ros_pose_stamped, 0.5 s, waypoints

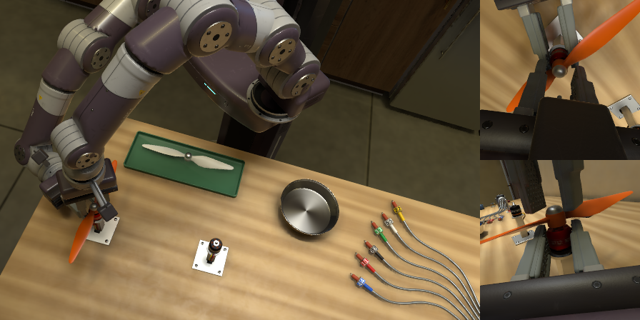R 499 166 935, -18 97 13, 98 18 -1, 28. L 499 168 979, 0 0 -100, -97 23 0, 32. Base. Camera 601 551 1795, -44 -32 -84, -79 59 18
right_pose: {position: {x: 0.4994, y: 0.1664, z: 0.9353}, orientation: {x: -0.423, y: -0.506, z: -0.478, w: 0.579}}
right_gripper: {position: 0.0278}
left_pose: {position: {x: 0.4989, y: 0.1682, z: 0.9794}, orientation: {x: 0.620, y: -0.784, z: 0.000, w: 0.002}}
left_gripper: {position: 0.0321}
base: {forward: 0.0000, left: 0.0000, turn_left: 0.000}

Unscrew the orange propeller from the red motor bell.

right_pose: {position: {x: 0.4997, y: 0.1665, z: 0.9352}, orientation: {x: -0.426, y: -0.505, z: -0.477, w: 0.580}}
right_gripper: {position: 0.0000}
left_pose: {position: {x: 0.4990, y: 0.1682, z: 0.9665}, orientation: {x: 0.400, y: -0.917, z: 0.000, w: -0.001}}
base: {forward: -0.0001, left: 0.0000, turn_left: 0.000}
